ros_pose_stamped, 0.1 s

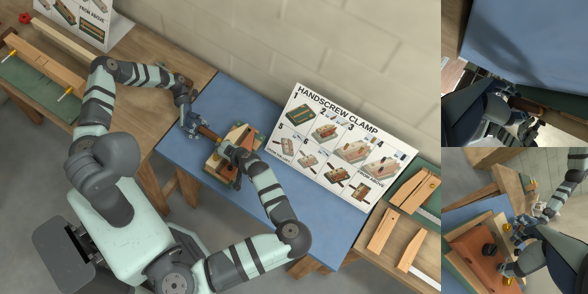R 448 67 940, 32 16 -93, -32 95 5, 48, tips 13 9 105, 20 69 105, 5 70 105, -8 34 55. L 440 209 907, 30 -95 1, 82 26 51, 27, tips 12 -19 105, 20 -58 105, 5 -60 105, -8 -34 56. Base. Camera 96 -344 2215, 25 32 -91, 80 -61 0
right_pose: {position: {x: 0.4477, y: 0.0675, z: 0.9399}, orientation: {x: -0.154, y: 0.971, z: 0.055, w: 0.173}}
right_gripper: {position: 0.0480}
right_thumb: {thumb_x: 0.0126, thumb_y: 0.0090, thumb_z: 0.1045}
right_index: {index_x: 0.0202, index_y: 0.0695, index_z: 0.1050}
right_middle: {middle_x: 0.0050, middle_y: 0.0698, middle_z: 0.1053}
right_ring: {ring_x: -0.0084, ring_y: 0.0341, ring_z: 0.0555}
left_pose: {position: {x: 0.4398, y: 0.2090, z: 0.9071}, orientation: {x: 0.551, y: 0.438, z: -0.254, w: 0.664}}
left_gripper: {position: 0.0269}
left_thumb: {thumb_x: 0.0121, thumb_y: -0.0192, thumb_z: 0.1046}
left_index: {index_x: 0.0202, index_y: -0.0579, index_z: 0.1052}
left_middle: {middle_x: 0.0053, middle_y: -0.0596, middle_z: 0.1049}
left_ring: {ring_x: -0.0080, ring_y: -0.0337, ring_z: 0.0558}
base: {forward: 0.0000, left: 0.0000, turn_left: 0.000}

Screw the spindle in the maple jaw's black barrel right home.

right_pose: {position: {x: 0.4471, y: 0.0663, z: 0.9354}, orientation: {x: -0.154, y: 0.972, z: 0.057, w: 0.170}}
right_gripper: {position: 0.0475}
right_thumb: {thumb_x: 0.0158, thumb_y: 0.0094, thumb_z: 0.1047}
right_index: {index_x: 0.0202, index_y: 0.0697, index_z: 0.1050}
right_middle: {middle_x: 0.0049, middle_y: 0.0699, middle_z: 0.1053}
right_ring: {ring_x: -0.0084, ring_y: 0.0341, ring_z: 0.0556}
left_pose: {position: {x: 0.4404, y: 0.2092, z: 0.9069}, orientation: {x: 0.610, y: 0.349, z: -0.146, w: 0.696}}
left_gripper: {position: 0.0244}
left_thumb: {thumb_x: 0.0123, thumb_y: -0.0204, thumb_z: 0.1045}
left_index: {index_x: 0.0202, index_y: -0.0562, index_z: 0.1052}
left_middle: {middle_x: 0.0048, middle_y: -0.0576, middle_z: 0.1049}
left_ring: {ring_x: -0.0080, ring_y: -0.0337, ring_z: 0.0554}
